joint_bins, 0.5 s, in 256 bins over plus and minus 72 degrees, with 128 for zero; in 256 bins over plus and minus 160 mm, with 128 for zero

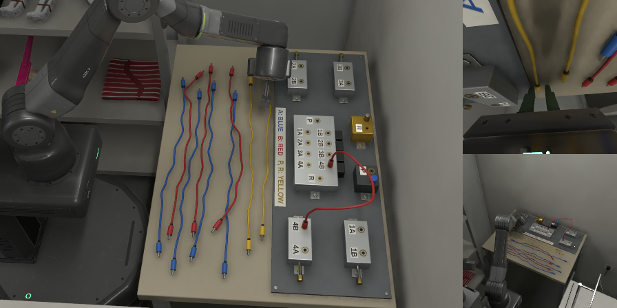R joints -16 49 65 45 61 86, 633 261 823, 0 64 -77, -100 1 0, 20. Torso joints 329. Base. Camera 584 -811 1948, -3 57 -82, 100 5 0

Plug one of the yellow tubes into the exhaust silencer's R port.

128 128 130 129 126 126 46 128 128 128 128
